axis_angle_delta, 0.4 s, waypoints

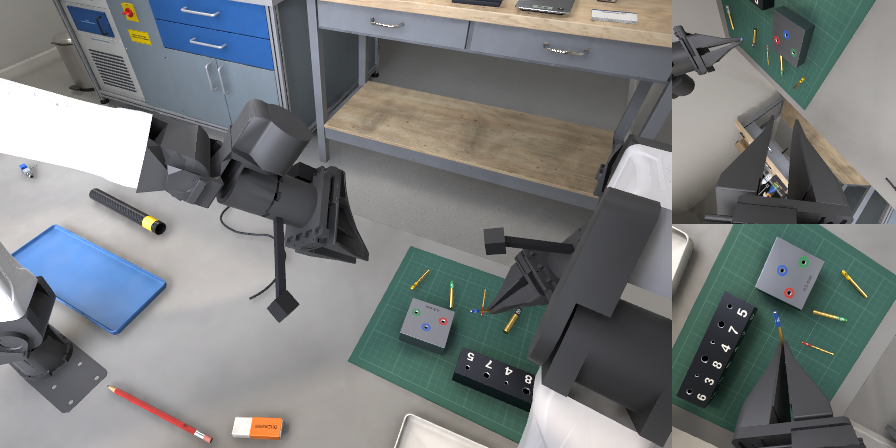R 430 -228 917, -20 34 -92, 71 70 11, 3. L 364 -46 981, 59 -51 -63, -4 76 -65, 22. Camera 54 -233 1404, 58 41 -71, 54 -84 -4

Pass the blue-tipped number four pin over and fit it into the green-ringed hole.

right position: -0.8 3.0 0.7; rotation: 0.38 0.43 -0.82 21.6; gripper: 0.0
left position: -0.2 -7.4 -1.1; rotation: -0.74 -0.61 0.29 11.9
